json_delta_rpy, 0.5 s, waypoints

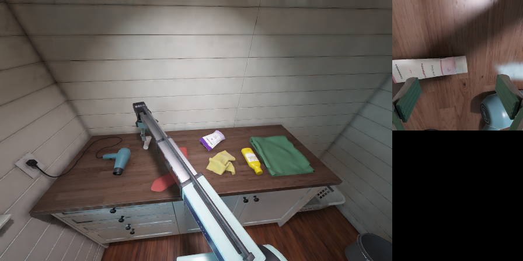R 830 454 105, -13 1 -99, -99 2 13, 96. Base. Head -6 37. Camera 41 161 734, 79 -8 -60, -10 -99 0

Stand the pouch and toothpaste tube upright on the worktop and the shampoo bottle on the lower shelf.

{"arm": {"position": {"x": 12.3, "y": 5.9, "z": -11.1}, "rotation": {"roll": 5.3, "pitch": 0.6, "yaw": 34.9}}, "head": {"pan": -0.1, "tilt": 0.0}}
